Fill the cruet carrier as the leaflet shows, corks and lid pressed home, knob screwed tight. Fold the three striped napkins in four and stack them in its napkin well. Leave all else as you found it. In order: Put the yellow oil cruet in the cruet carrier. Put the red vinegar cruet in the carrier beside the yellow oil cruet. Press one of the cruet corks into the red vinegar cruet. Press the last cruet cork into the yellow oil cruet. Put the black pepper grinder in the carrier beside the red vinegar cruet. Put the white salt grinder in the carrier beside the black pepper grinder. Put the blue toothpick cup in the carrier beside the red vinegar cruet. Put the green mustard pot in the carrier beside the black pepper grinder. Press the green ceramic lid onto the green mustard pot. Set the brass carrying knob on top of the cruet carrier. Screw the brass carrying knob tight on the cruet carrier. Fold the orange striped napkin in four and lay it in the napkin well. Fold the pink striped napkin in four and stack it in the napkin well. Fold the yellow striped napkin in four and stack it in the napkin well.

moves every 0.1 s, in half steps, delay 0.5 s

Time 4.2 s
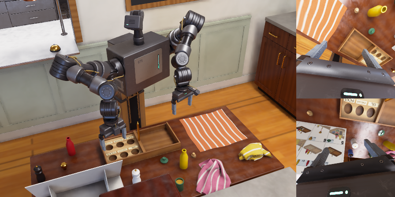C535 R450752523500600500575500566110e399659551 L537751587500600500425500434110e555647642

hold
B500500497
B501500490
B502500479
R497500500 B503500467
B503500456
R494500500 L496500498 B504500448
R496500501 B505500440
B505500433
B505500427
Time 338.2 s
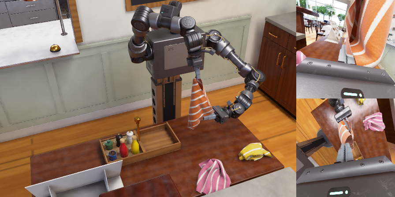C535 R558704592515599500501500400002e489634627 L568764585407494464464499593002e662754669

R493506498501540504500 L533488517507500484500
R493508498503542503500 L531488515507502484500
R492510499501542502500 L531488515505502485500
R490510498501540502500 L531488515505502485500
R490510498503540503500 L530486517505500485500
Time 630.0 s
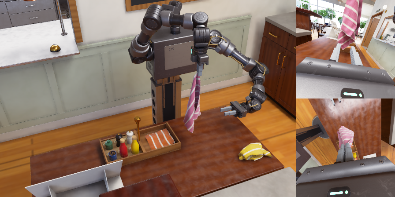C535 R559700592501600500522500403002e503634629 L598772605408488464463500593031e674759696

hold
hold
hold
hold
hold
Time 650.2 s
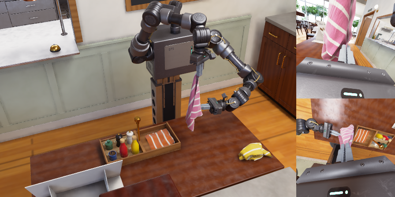C535 R559700591500600500427500431002e504631633 L562761605404489475475500597002e662764680

R501502492500530500500 L537490495504498492500
R501502492501532502500 L540490495504498486500
R501504492501534502500 L542492493504498480500
R501506492501536502500 L544490494507498478500
R502506490502538499500 L544490494509498477500
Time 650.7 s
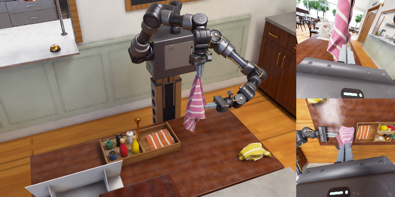C535 R559700590500600500413500451002e505633631 L571760604404497472472500596002e668757681

R502506487502538499500 L546488495509498477500
R501506486503540500500 L546486492507498478500
R501508486501538502500 L549484493506498476500
R504508486501538502500 L549482493506498476500
R504508486501538502500e509512492 L546482492508498475500e518436490
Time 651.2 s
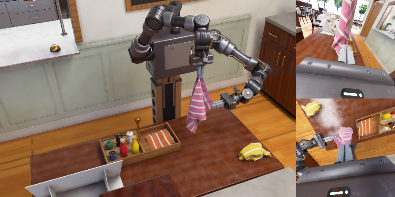C535 R559701587500600501403500478002e507635628 L582757602405513471471500596002e674747682

R503510485503538500500e508512491 L545482491509498477500e512436490
R503510485502538499500e505512490 L545480491509500477500
R504512483502536499500e505512490 L545480491509500477500
R504514483502536499500 L545478491509500474500
R504516483502534499500 L545478491509498474500
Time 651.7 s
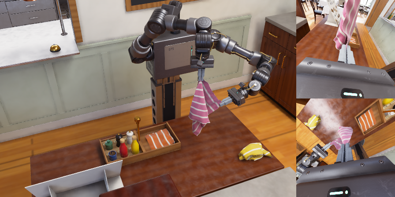C535 R560703584500600503400500510002e510639626 L593754600410532471469500595002e679734681

R504518483502534499500 L545476491509498474500
R506522482502534499500e503514485 L545474491509500474500
R506524482502534499500 L545474491509500471500
R504524480502534499500 L543472492509500471500
R504524480502534499500 L540472492509498474500
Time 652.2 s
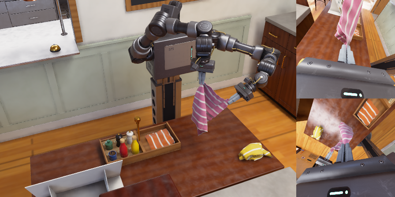C535 R561706580502600504408500539002e511642623 L604749598419552473468500595002e680719677

R504526480502534499500 L538472489509498474500
R506526482502532499500e500516484 L534476487509498474500e471424472
R506526482502532499500e500516484 L528476484509500474500e465416472
R504526480499528498500e499518483 L524476485508500475500e464416476
R507526481497522497500e496520477 L523474483505500475500e461424478
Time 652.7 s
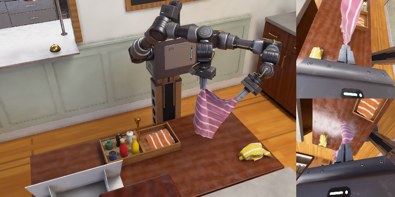C535 R562712576504600505423500563002e511647618 L615742595432570477468500595002e677703672

R506528479497520497500 L521476482505498475500e459428480
R507530481497518497500 L520478483503498476500e456432479
R506530479497520497500 L519480482505498478500e453434482
R506532479497518497500 L517478483505500478500e450438482
R506532479497520497500 L516478481505500478500e445440481
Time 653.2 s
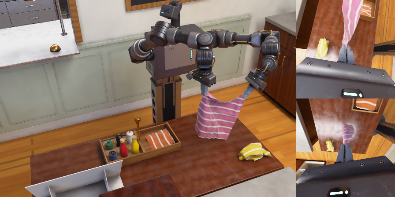C535 R564718571507600503440501580002e511651614 L622737592449584481467501594002e670685666

R507534481497520497500 L514480483503500476500e442446478
R507532481495520497500 L513480481503498476500e442454478
R507532481495518497500 L511480482503498479500e444464477
R505526485497514497500 L508486488503498485500
R502518490499508498500 L504490492502500487500
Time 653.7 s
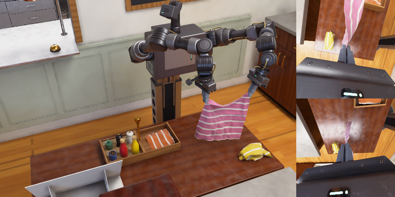C535 R565726566509600500454504589002e510657608 L626731587465592484467504594002e658670661

R502508496500504500500 L502496496
R502502499500502500500
R501500502
hold
hold
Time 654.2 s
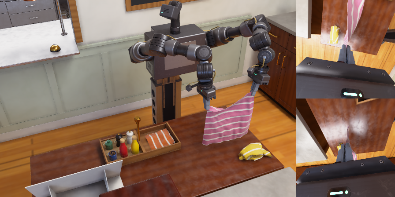C535 R567733562511599497466507594002e509662605 L629728584480597486467507594002e647662657

hold
hold
hold
hold
hold
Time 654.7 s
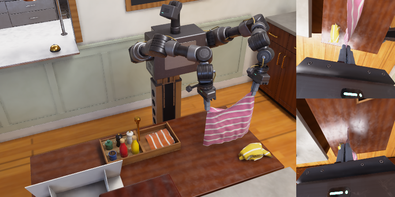C535 R567733562511599496467507594002e510662604 L629727584481597486467507594002e645662657

hold
hold
hold
hold
hold
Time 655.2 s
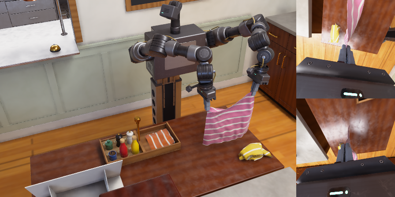C535 R567733562511599496467507594002e510662604 L629727584481597486467507594002e645662657

hold
hold
hold
hold
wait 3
R500504497 L502504496
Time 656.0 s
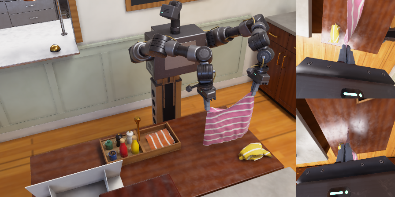C535 R567733562511599496467507594002e510662604 L629727584481597486467507594002e645662657

R501508492 L505510493
R501518483 L510518487
R502524477502500499500 L513526478501500502500
R504528473 L515532474
R502530472502500499500 L515534474
R502530475503500500500 L512532480
R502530480 L510530487502498499500
R502528490 L505530496
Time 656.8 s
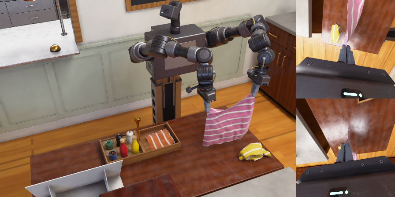C535 R567735560511599497467507594002e511665604 L630730582481597486467507594002e644664654

R499528498499500498500 L500528503500500500500
R495526507 L496524511
R492522512 L493522519497500500500
R493520519499500498500 L491522526
R492520525 L489524530497500500500
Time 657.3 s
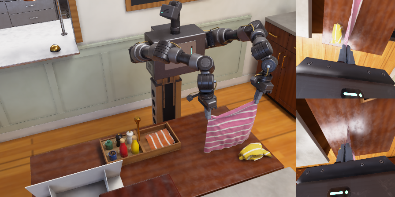C535 R568742554511599499467505594002e516671602 L633738577481597488467505594002e642669649

R491522529497500500500 L487526532497500500500
R489524530 L487530532
R487528532 L487534534497500500500
R487532532499500498500 L489536536
R487534532 L487538537
